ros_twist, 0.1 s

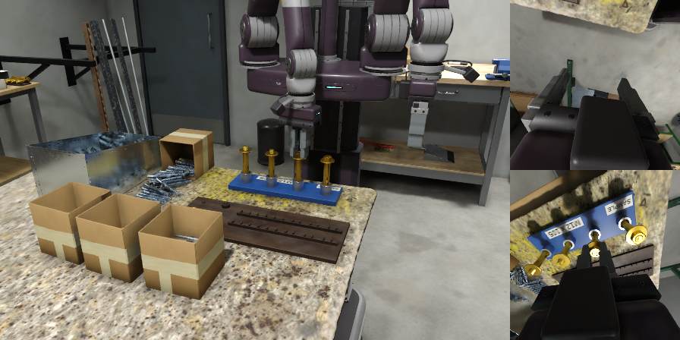R 345 30 123, 0 0 -100, 18 98 0, 19. L 388 305 214, 0 0 -100, -100 0 0, 94. Base. Camera 1328 311 509, -85 -35 -39, -37 93 -2

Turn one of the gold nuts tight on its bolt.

right_twist: {linear: {x: 0.000, y: -0.001, z: 0.000}, angular: {x: 0.09, y: 0.00, z: -2.01}}
right_gripper: {position: 0.011}
left_twist: {linear: {x: 0.000, y: 0.000, z: 0.000}, angular: {x: 0.00, y: 0.00, z: 0.00}}
left_gripper: {position: 0.094}
cmd_vel: {linear: {x: 0.000, y: 0.000}, angular: {z: 0.00}}
